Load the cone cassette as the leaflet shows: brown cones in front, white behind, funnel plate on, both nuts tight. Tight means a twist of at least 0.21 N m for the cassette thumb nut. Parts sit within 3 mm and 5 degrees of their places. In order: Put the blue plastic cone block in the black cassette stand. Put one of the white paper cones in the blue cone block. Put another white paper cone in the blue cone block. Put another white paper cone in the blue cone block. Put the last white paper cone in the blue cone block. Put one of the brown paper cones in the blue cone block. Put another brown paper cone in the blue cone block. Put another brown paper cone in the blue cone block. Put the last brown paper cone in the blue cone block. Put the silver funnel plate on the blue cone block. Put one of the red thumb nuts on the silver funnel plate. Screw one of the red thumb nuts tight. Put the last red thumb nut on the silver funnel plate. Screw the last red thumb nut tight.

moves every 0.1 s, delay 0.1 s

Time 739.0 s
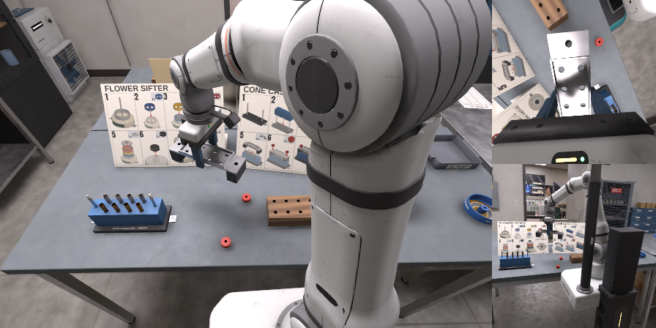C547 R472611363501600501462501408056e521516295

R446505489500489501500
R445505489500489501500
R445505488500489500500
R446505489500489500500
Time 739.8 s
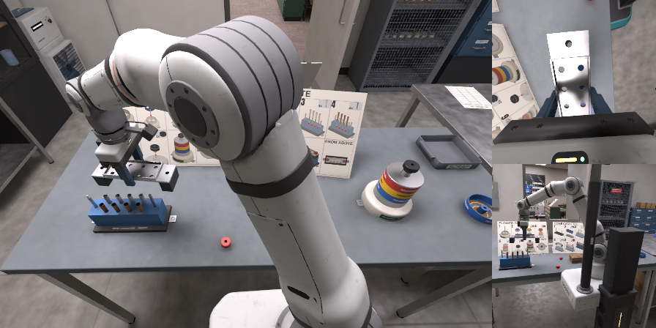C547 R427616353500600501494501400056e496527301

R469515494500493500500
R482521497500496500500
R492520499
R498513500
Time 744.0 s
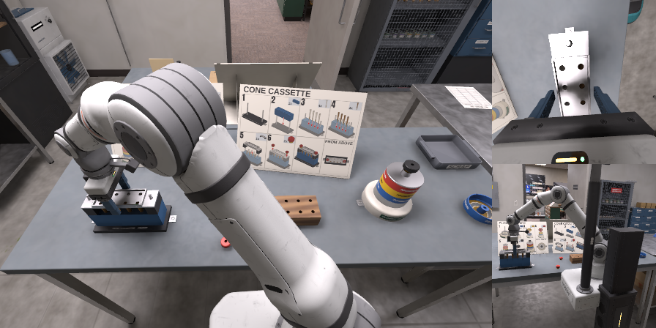C547 R415637351500600501503501400074e485536306

R509463496500503500474
R520472491500506500500
R533487487500509500500
R542501483500512500500
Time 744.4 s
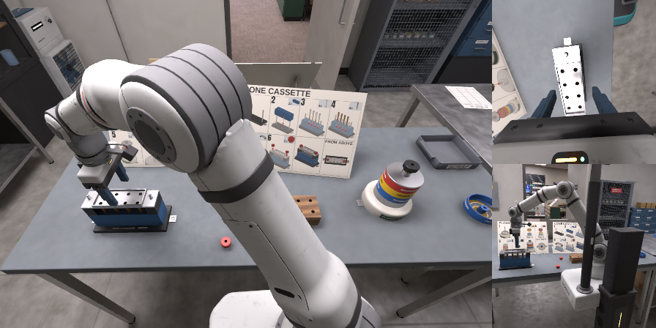C547 R423626348499600501495501400059e494528301

R548510480500514500500
R550514479500514500500
R551514479500514499500
R551514480499515499500
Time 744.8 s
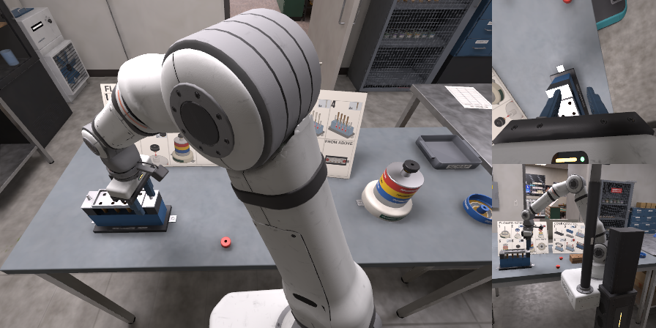C547 R444631339499600501475501403048e507520294

R550515483499517500500
R550517485500518500500
R550518488500518499500
R548518491500519499500
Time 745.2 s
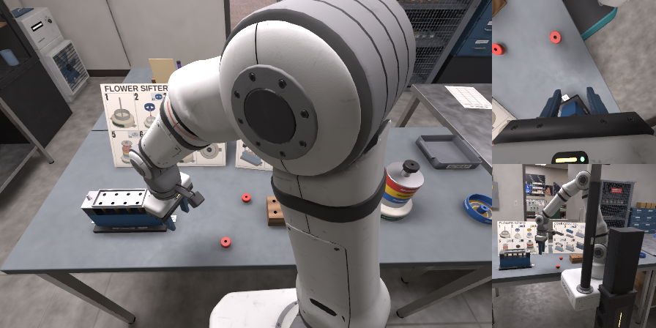C547 R465638333499600501451501413048e517516289

R544518494500519500500
R542517496500519500500
R538520497500517499500
R532524498500515499500
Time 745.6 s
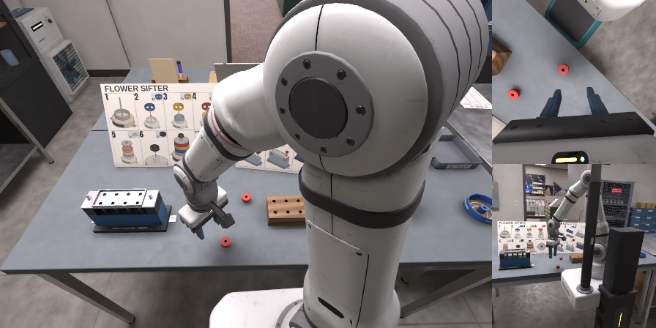C547 R483646331499600501429500429048e522515289

R521525499500510500500
R511521500500505500500
R503514500
hold
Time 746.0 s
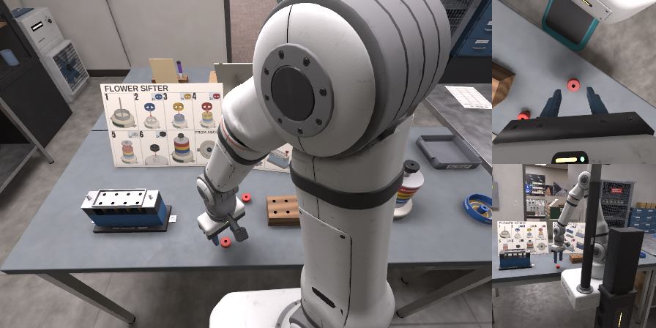C547 R489655331499600501423500437048e520516295

hold
hold
hold
R500504500
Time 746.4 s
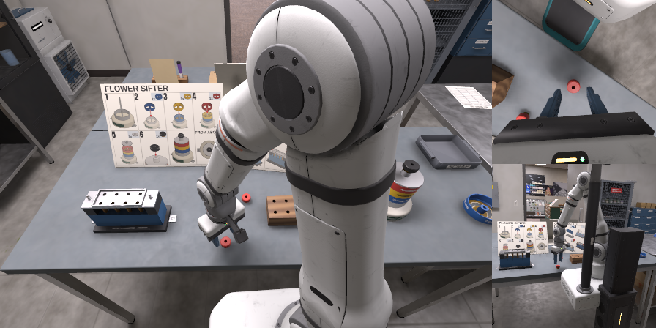C547 R489655331499600501423500436048e519516295

R501509500
R501515501
R501519501
R500517500
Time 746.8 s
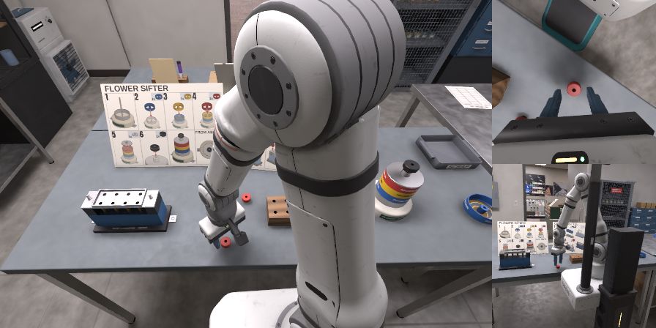C547 R489661331499600501423500436048e515519300

R500511500
R500505500
hold
hold
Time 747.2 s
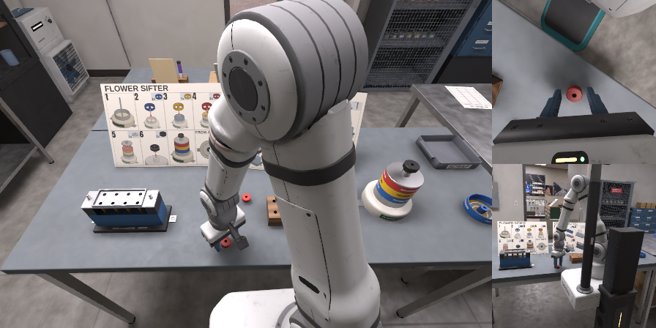C547 R489664331499600501423500436048e513520303

R500500500500500500469
hold
hold
hold
hold
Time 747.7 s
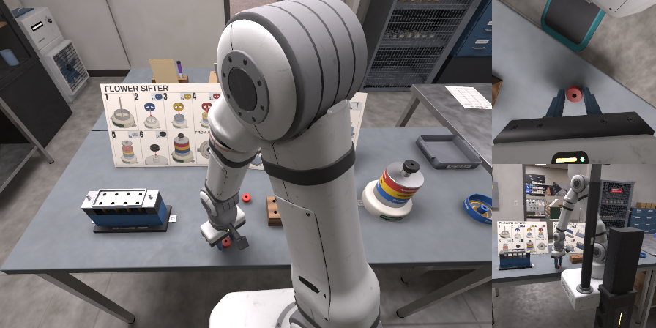C547 R489664331499600501423500436029e513520303

hold
hold
hold
R500493500
R499485500
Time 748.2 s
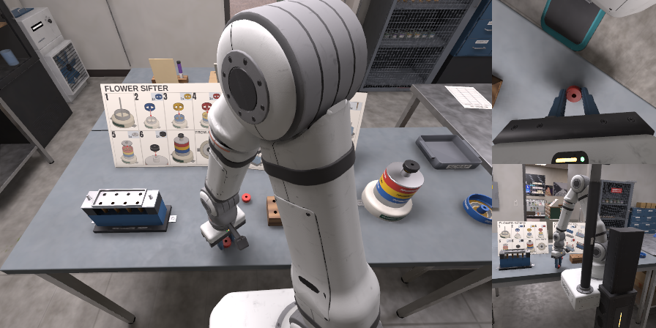C547 R489663331499600501423500436029e514520302

R496472498500498500500
R491463497500495500500
R483464495500489500500
R476471493499485500500
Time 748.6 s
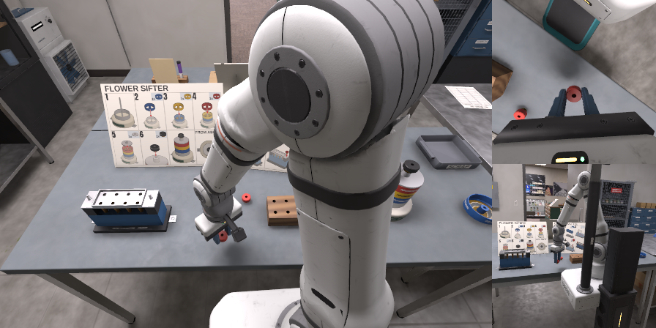C547 R485650330499600501428500430029e521515291

R470478493499482500500
R468481493500481500500
R466483494500481500500
R463484496500482500500
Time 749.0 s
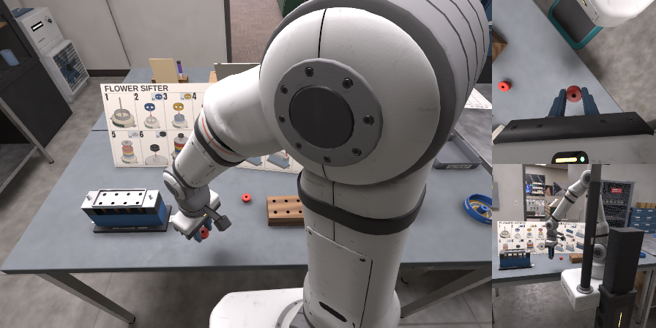C547 R470640327500600501452501412029e520514286

R460484500500482500500
R457484503500481500500
R454484507499482501500
R451485511499483501500
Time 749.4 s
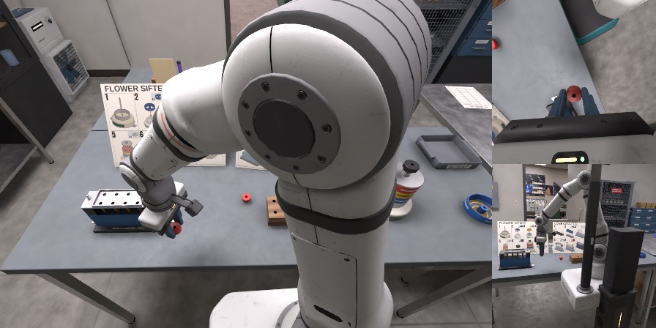C547 R454634328500600501474501403029e513516288

R450487515500485501500
R450488518500487500500
R450489519500488500500
R450489520500488501500
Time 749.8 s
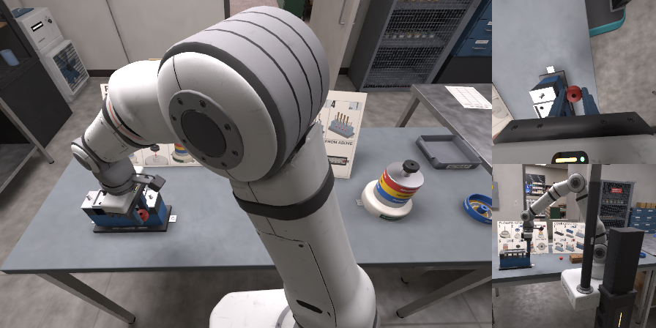C547 R433629334500600500494500400029e501522294

R451490520501488501500
R451489520501488501500
R450490520500488500500
R451490521500488500500
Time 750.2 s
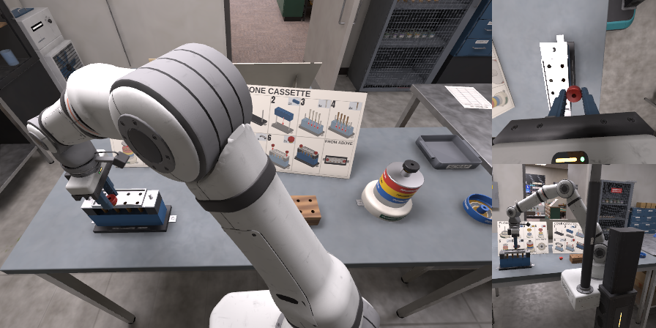C547 R409624344500600500514500401029e487532300

R455492519500489501500
R460496516500490501500
R472506511500493501500
R483516507500496500500
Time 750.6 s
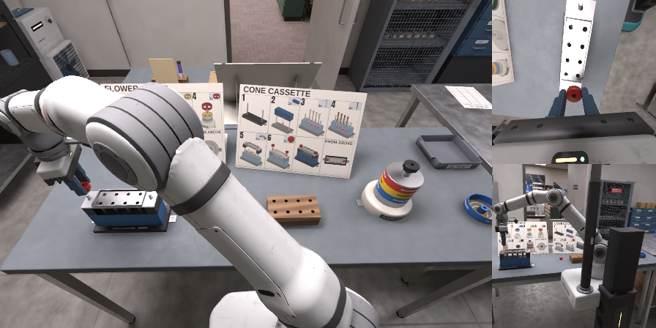C547 R396623349500600500526500403029e475544306

R493517503
R498514501
R500508500501500501500
hold
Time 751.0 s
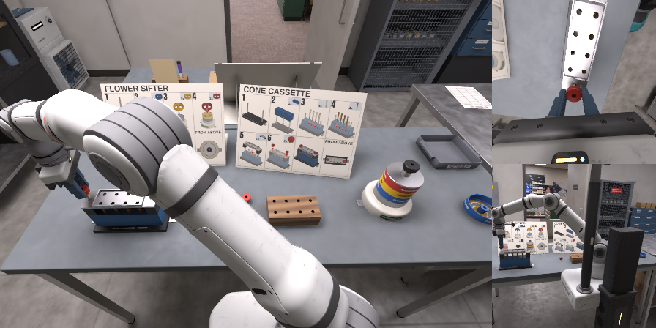C547 R393629350499600501527501404029e473547307

hold
hold
hold
R501502499
R501504499
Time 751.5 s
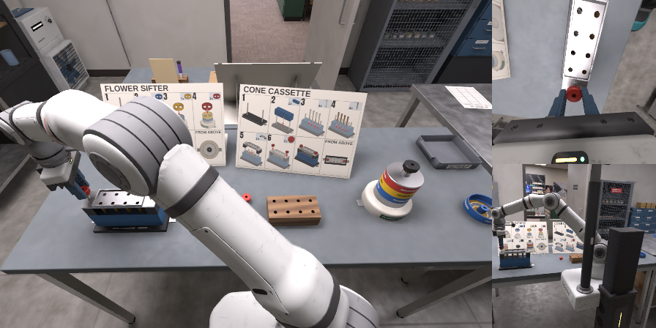C547 R394629350499600501527501404029e473547307

R500505500
R500505500
R500506500
R500505500
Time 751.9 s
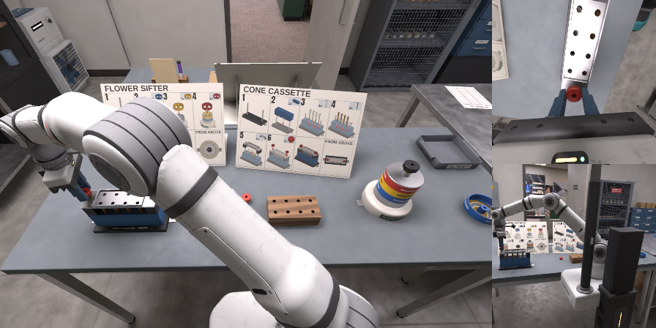C547 R394632350499600501527501404029e472547307

R500505500
R500504500
R500500500
hold
hold
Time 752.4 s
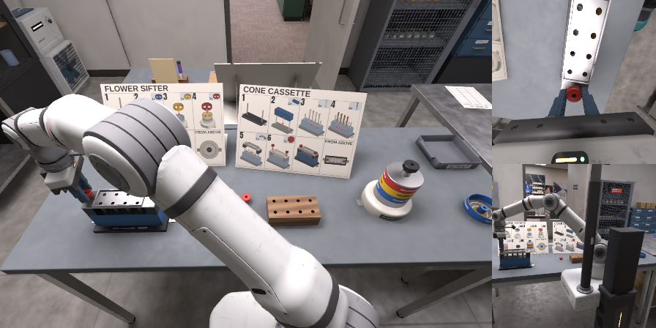C547 R394633350499600501527501404029e472548308

hold
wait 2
R500500500500523500500
R500500500500546500500
R500500500500556500500
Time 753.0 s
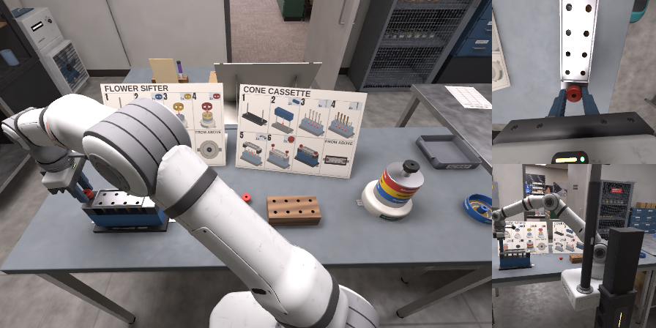C547 R394633350499600501495501400029e472548308

R500500500500556500500
R500500500500556500500
R500500500500556500500
R500500500500556500500
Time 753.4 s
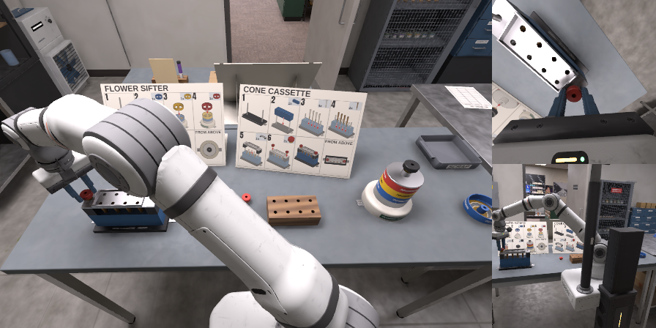C547 R394633350500600501418500443029e472548308

R500500500500556500500
R500500500500557500500
R500500500500557500500
R500500500500556500500
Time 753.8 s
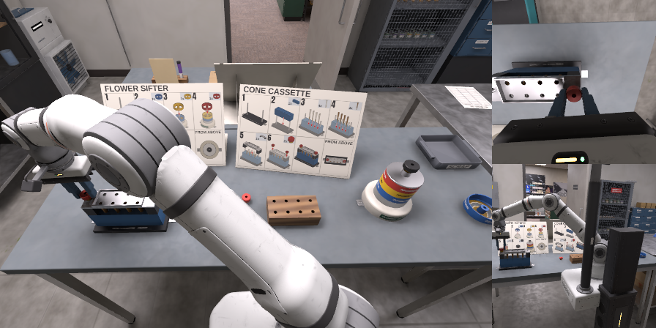C547 R394633350500600501402500522029e472548308

R500500500500556500500
R500500500500557500500
R500500500500557500500
R500500500500556500500
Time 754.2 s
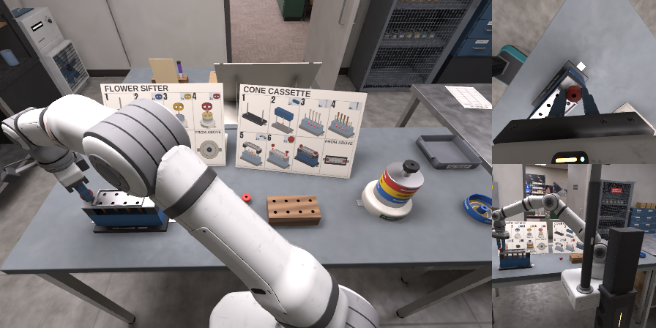C547 R394633350500600501441499581029e472548308

R500500500500556500500
R500500500500556500500
R500500500500553500500
R500500500501534500500
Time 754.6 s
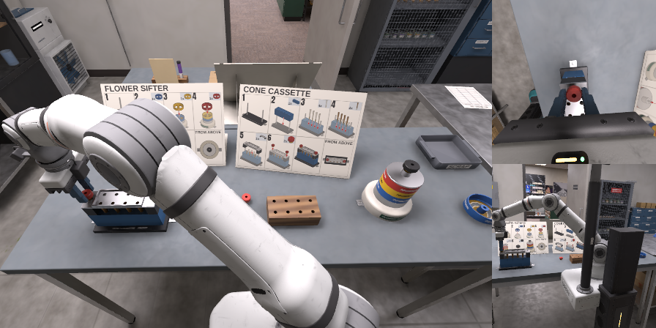C547 R394633350499600500517500599029e472548308

R500500500501513500500
hold
hold
R500500500500500500511
hold
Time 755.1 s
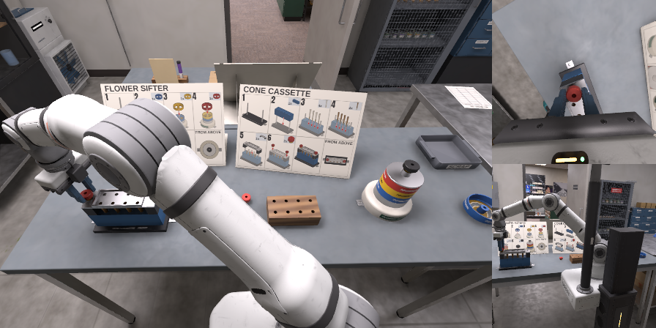C547 R394633350499600501528500596029e472548308

hold
hold
R500499499500496500500
R500499500500478500500
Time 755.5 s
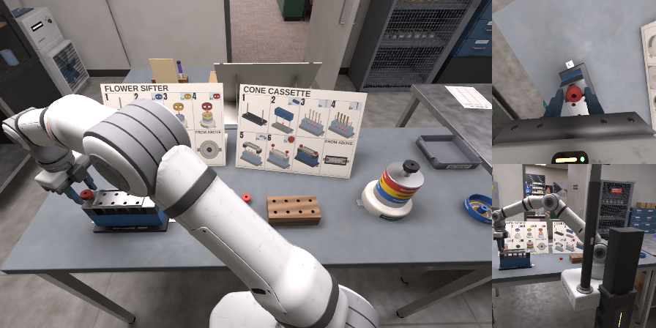C547 R394633350499600501528500596040e472548308

R500500500500459500500
R500500500500449500500
R500500500500447500500
R500500500500447500500
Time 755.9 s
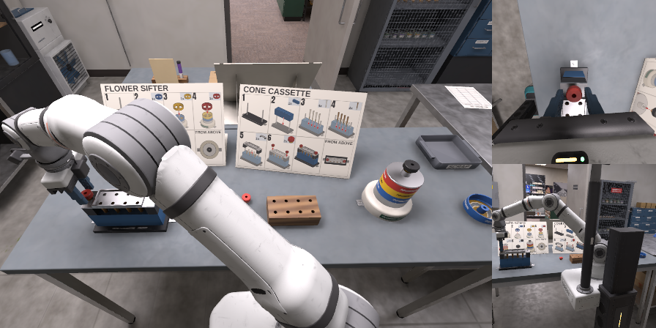C547 R394633350500600501470499595040e472548308

R500500500500447500500
R500500500500446500500
R500499500500446500500
R501499500500447500500
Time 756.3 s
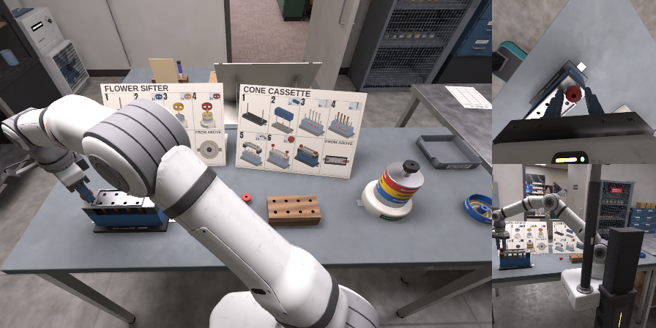C547 R393633350500600501411499546040e472548308

R501500500500447500500
R500500500500446500500
R500500500500446500500
R500500499500447500500
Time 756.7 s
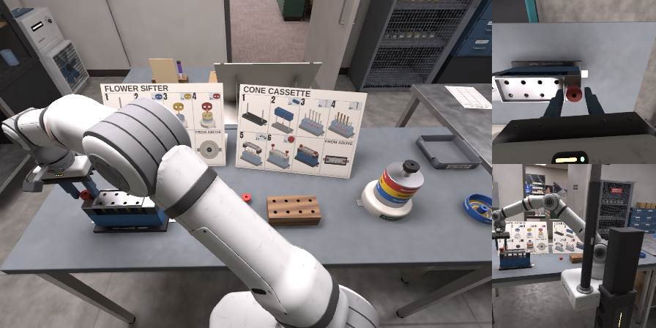C547 R394633350499600501408500461040e472548308

R500500499500447500500
R500500500500446500500
R500500500500446499500
R500499500500447499500
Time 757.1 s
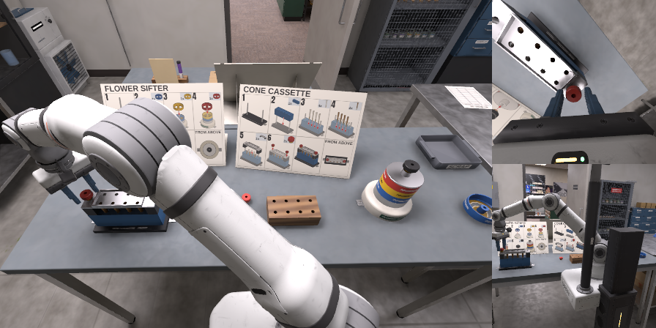C547 R394633350499600501453500412040e472548308

R500499500500447500500
R500500500500447500500
R501500500500446500500
R500500500500446500500
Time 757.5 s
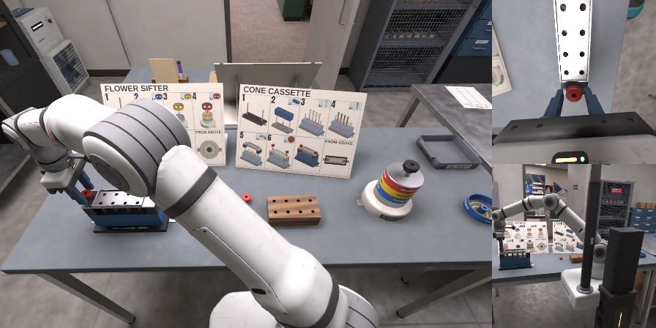C547 R393633350500600501529501404040e472548308

R500499500500447500500
R500500500500447500500
R500500500500446500500
R500500500500446500500
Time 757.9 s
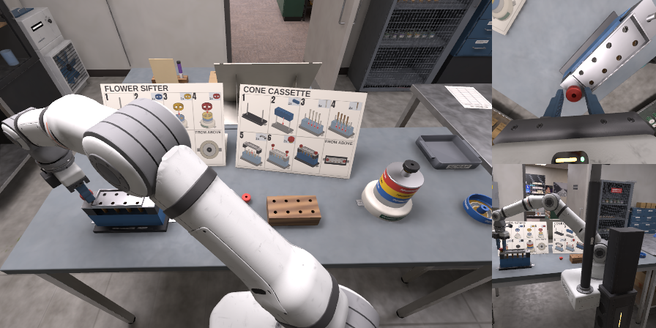C547 R394633350500600501592501461040e472548308

R500499500500447500500
R500500500500447500500
R500500500500447500500
R500500500500446500500
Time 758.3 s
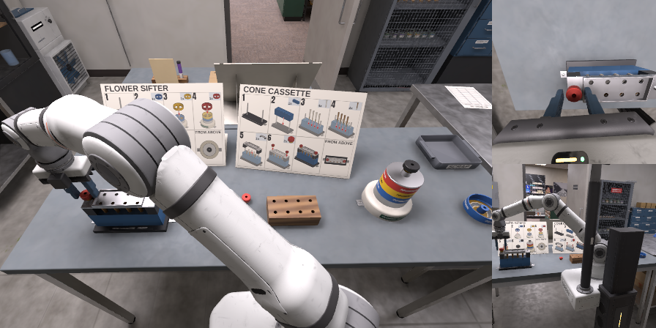C547 R394633350500600501596500528040e472548308

R500499500500450500500
R500500500500468500500
hold
hold
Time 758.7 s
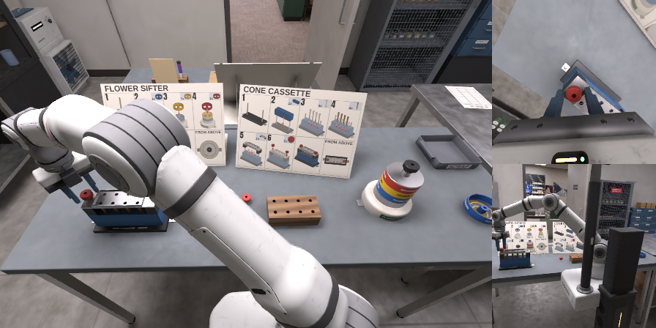C547 R394633350500600501565499576040e472548308

hold
R500499499500500500478
hold
hold
hold
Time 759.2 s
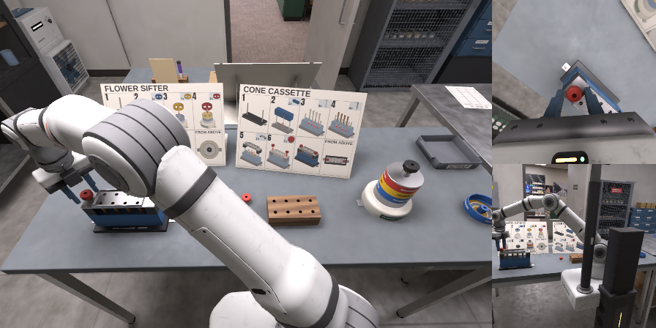C547 R393633350500600501565499576040e472548308

hold
hold
hold
R500500500
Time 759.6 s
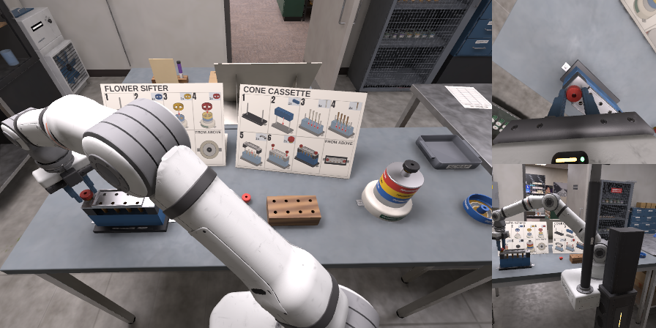C547 R394633350500600501565499576029e472548308

R500500500500512500500
R500500500500532501500
R500500500500548501500
R500500500500553500500
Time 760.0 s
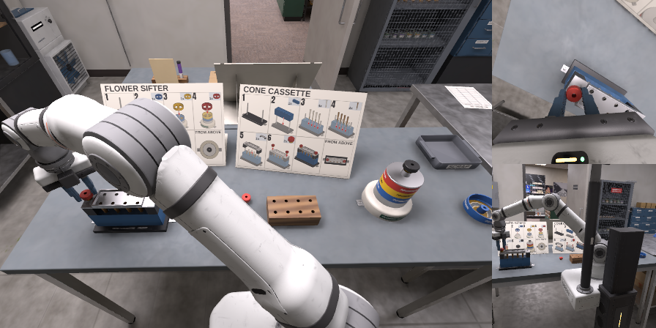C547 R394633350499600501594500535029e472548308

R500500500500553500500
R500500500500553500500
R500500500500554500500
R500500500500554500500
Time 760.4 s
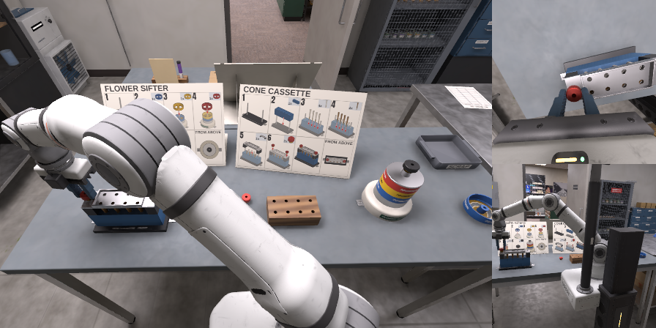C547 R394633350500600501595501469029e472548308

R500500500500554500500
R500500500500553500500
R500500500500553500500
R500500500500554500500
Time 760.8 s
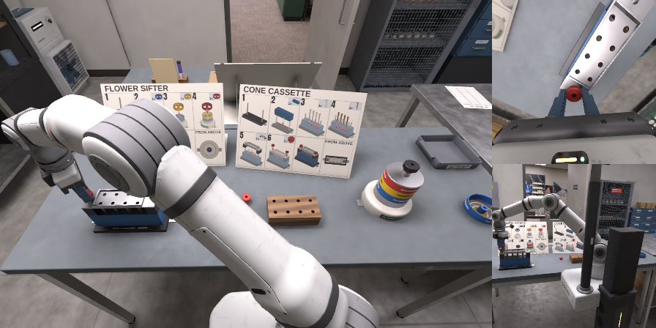C547 R394633350500600501546501411029e472548308

R500500500500554500500
R500500500500553500500
R500500500500553500500
R500500500500554500500
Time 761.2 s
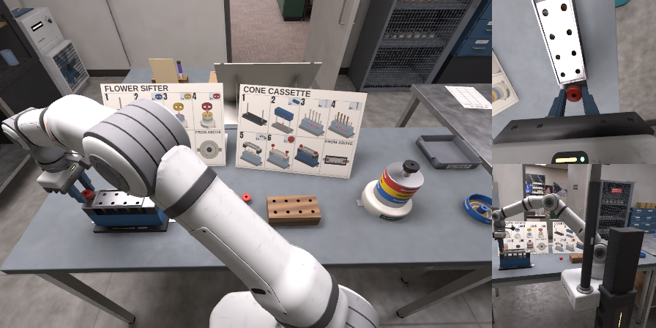C547 R394633350500600500470500405029e472548308

R500500500500554500500
R500500500500554500500
R500500500501553500500
R500500500501553500500
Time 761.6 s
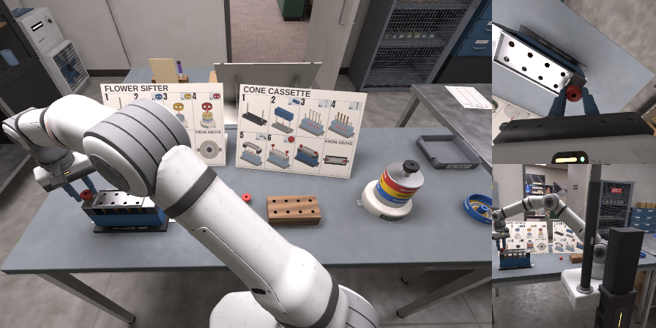C547 R394633350499600501411500454029e472548308

R500500500500554500500
R500500499500554500500
R500500499500553500500
R500500499500553500500
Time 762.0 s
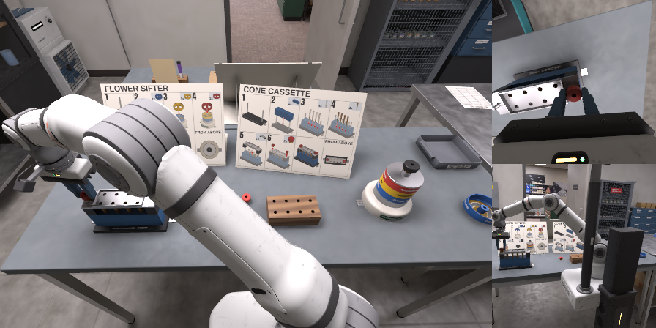C547 R394633350499600501408499539029e472548308

R500500499500554500500
R500500500500554500500
R500500500500553500500
R500500500500553500500
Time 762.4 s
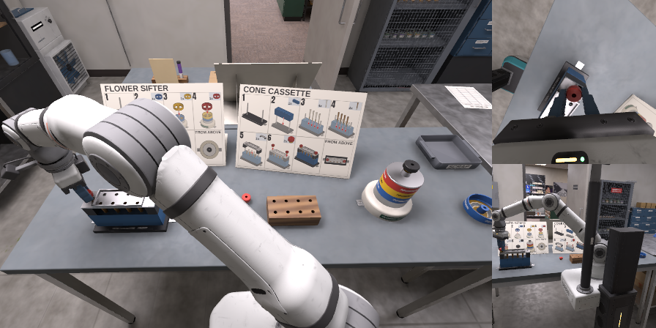C547 R394633350499600501453499588029e472548308

R500500500500554500500
R500500500500554500500
R500500500500542500500
R500500500500521500500
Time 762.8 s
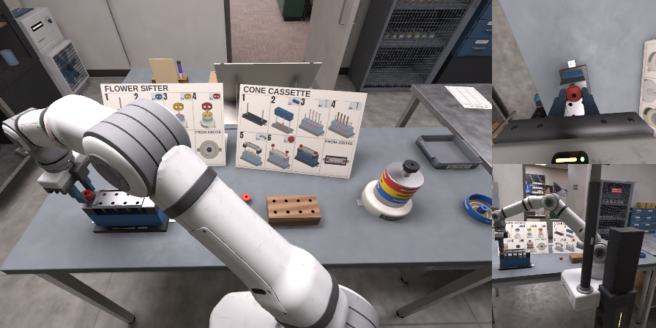C547 R394633350500600501527499596029e472548308

hold
hold
R500500500500500500510
hold
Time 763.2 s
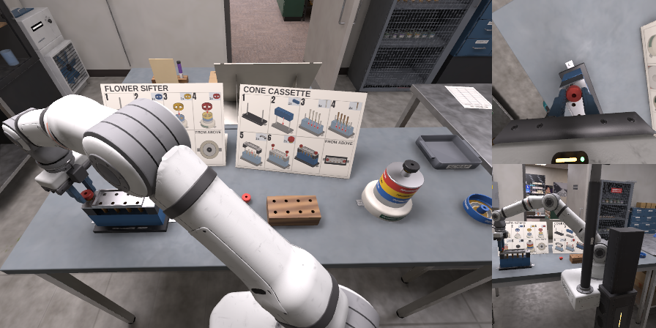C547 R394633350500600501528499596029e472548308

hold
hold
R500500500500496500500
R500500500500478500500
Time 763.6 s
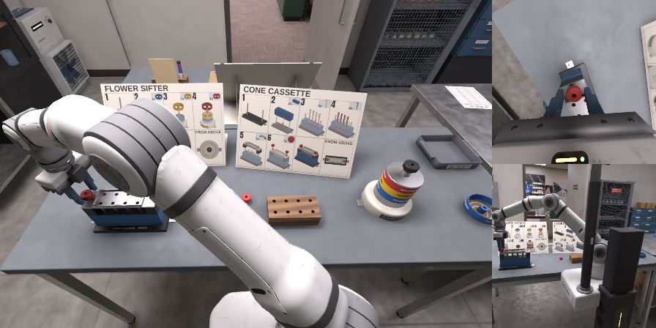C547 R394633350500600501526499596039e472548308

R500500500500459500500
R500500499500449500500
R500500499500447500500
R500499500500446500500
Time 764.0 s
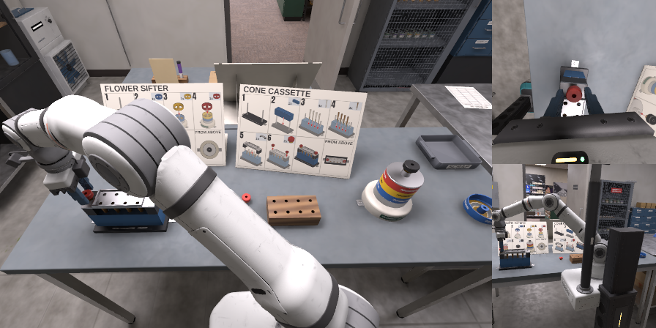C547 R394633350500600501461499592039e472548308

R500499500500446500500
R500500500500447500500
R500500500500447500500
R500500500500446500500
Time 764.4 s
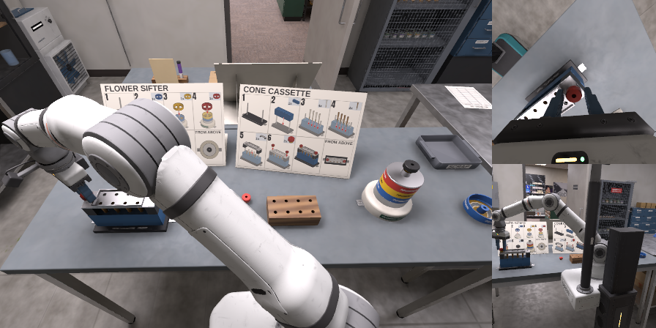C547 R393633350499600501407499538039e472548308

R501500500500446500500
R501500500500447500500
R500499500500447499500
R500499500500446499500
